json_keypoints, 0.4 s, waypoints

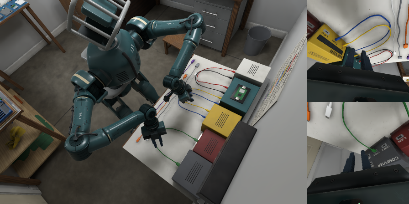R 443 -224 116, 35 -31 -88, 66 75 0, 20. L 449 84 129, 33 33 -88, -71 70 -1, 19. Base. Camera 673 -354 982, -39 31 -86, 80 58 -15
{"right": {"points": [401.0, -187.8, 222.3, 430.2, -239.4, 116.1, 456.3, -209.6, 116.2]}, "left": {"points": [408.8, 44.0, 235.3, 435.0, 97.3, 129.2, 463.0, 69.8, 129.5]}, "base": [0.0, 0.0, 0.000]}

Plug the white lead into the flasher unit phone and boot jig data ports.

{"right": {"points": [363.3, -164.6, 200.8, 369.7, -223.5, 94.6, 405.4, -206.2, 94.5]}, "left": {"points": [373.1, 125.5, 235.6, 372.4, 184.5, 129.3, 409.8, 172.5, 129.6]}, "base": [0.1, 0.0, 0.000]}
